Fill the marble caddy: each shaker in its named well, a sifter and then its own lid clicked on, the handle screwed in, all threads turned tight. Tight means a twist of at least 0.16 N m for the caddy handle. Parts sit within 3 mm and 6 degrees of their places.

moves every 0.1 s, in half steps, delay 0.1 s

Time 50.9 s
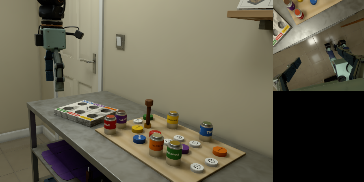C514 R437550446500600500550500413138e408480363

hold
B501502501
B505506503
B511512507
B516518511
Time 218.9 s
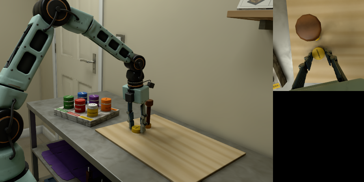C514 R507602497508599511580500440049e437492444

R472450512500494500500
R454452521500490500500
R435454531500484500500
R425456535500480500500
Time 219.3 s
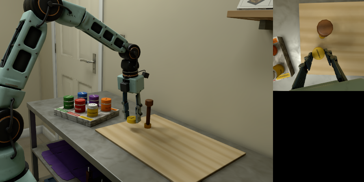C514 R498591502508599512584500446049e431488440

R420458538498480501500
R418460539498478501500
R417466540500476500500
R417468540500476500500
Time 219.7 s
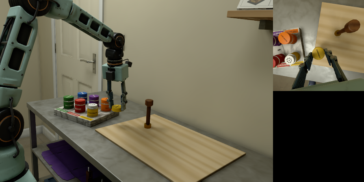C514 R480582510506599513592499461049e424485436

R415470541500478500500
R415474541499480503500
R418482539501482502500
R428494535501486502500
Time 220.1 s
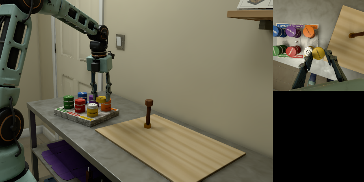C514 R461577519504599514597499476049e419484434

R451512523500492500500
R475526513500496500500
R490522504501498502500
hold
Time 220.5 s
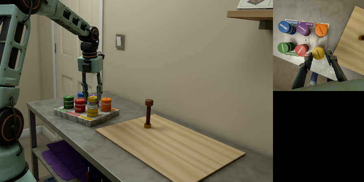C514 R454581522503599514598499480049e418484436

R500498500
hold
hold
hold
R502512499
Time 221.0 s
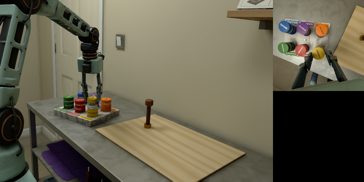C514 R454580522503599514598500480049e418484436

R502524499
R502528499
R499526498
R500520500
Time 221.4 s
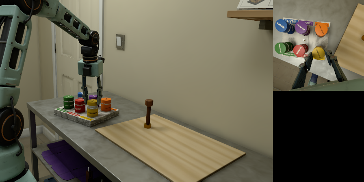C514 R455585522503599514598500480049e419485437

R500518500
R500516500
R499520498
R500520500
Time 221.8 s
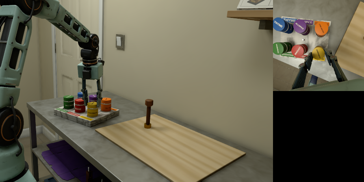C514 R454587522503599515598500480049e419485437

hold
hold
R500510500
R500504500497500499512
R499502498
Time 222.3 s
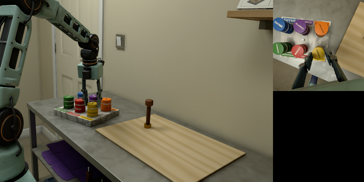C514 R454587522503599515598500480049e419485437

R500500500
hold
R502494499
R503476498
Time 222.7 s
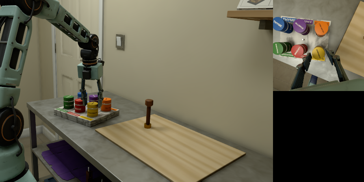C514 R454587522503599514598499480061e419485437

R509456499498498501500
R527452495498496501500
R550456490497496499500
R574460482496492500500
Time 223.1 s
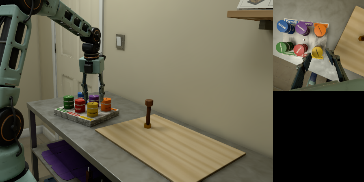C514 R459578521503599513598499482061e420484436

R591462479494490501500
R601466477493490500500e531516528
R601470477493488500500e534520533
R601474477493486500500
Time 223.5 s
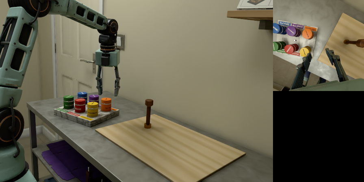C514 R479570517502600509599499490061e427488441

R601476477493488500500
R602478479493488500500
R604482478493488500500
R601492477493490500500
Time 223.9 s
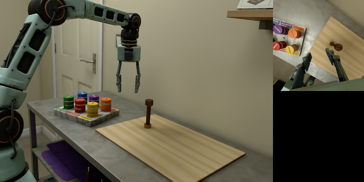C514 R501564512500600503600500500061e440495448

R589502480494492499500
R564518486
R534530493499498498500
R512520500
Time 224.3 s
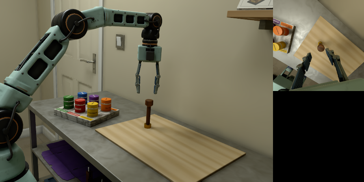C514 R518566508499600500600501505061e451503452

R503508501
R500500500
hold
R501502502
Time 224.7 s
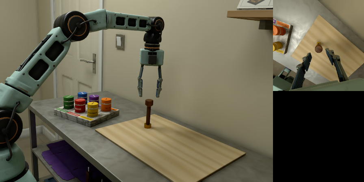C514 R519568508500600500600500505061e451503452

R503508508
R506516513
R505530511
R502544503
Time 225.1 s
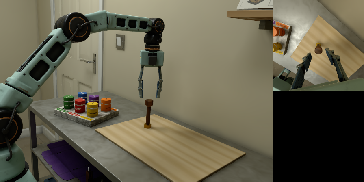C514 R520571510500600500600500505061e452505454

R500558500
R500564500
R500552500
R500534500
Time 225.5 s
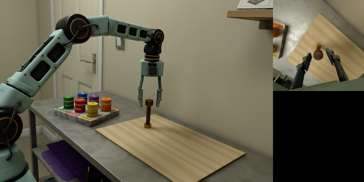C514 R520583510500600500600500505061e452505454

R500516500
hold
hold
R500498500500500500460
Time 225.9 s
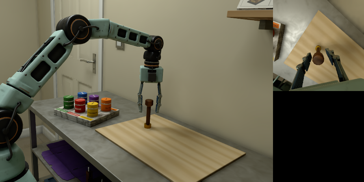C514 R520586510500600500600500505061e452505454

R500500500500500500460
R500500500500500500460
R500500500500500500465
R500500500
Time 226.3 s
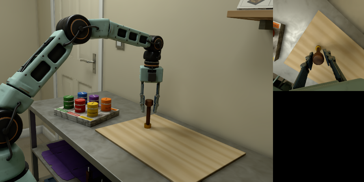C514 R520586510500600500600500505033e452505454

hold
hold
hold
hold
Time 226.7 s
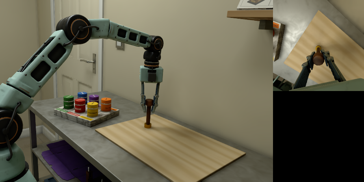C514 R520587510500600500600500505030e452505454

hold
R500472500
R497444499500498500500
R486442504500494500500
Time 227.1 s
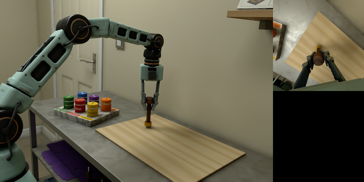C514 R519580510500600500600500506029e451504454

R471454513500490500500
R446460526500482500500
R422462534500474500500
R411466539500468500500
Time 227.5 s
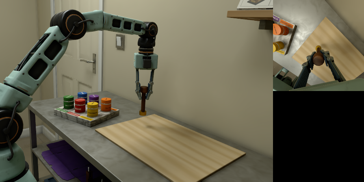C514 R508571515500600500598499519029e445500452

R411472539500464500500
R412476540499462503500
R415478538498462501500
R419480536500462500500
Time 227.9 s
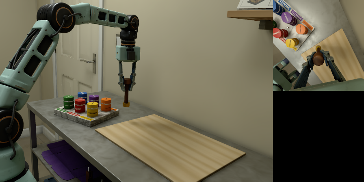C514 R489566523500600500589500545029e437496452

R419482536501462502500e467490504
R421484535501464502500
R417486537500462500500
R414486537500464500500
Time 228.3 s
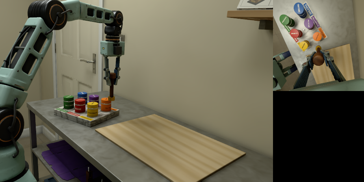C514 R471562531501600500572499569029e430494453

R410486541501464502500
R404490543499464503500
R406496542498468501500
R422508534500476500500
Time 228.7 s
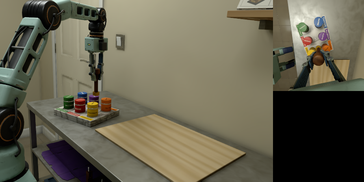C514 R451560540500600500552500586029e425495456

R445518525501484502500
R472514512501492502500
hold
hold
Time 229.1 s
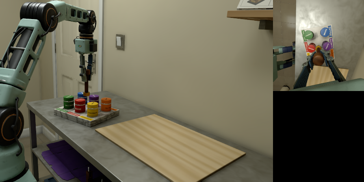C514 R443563544500600500545500589029e423496458

hold
R503512501
R506528501
R506542501
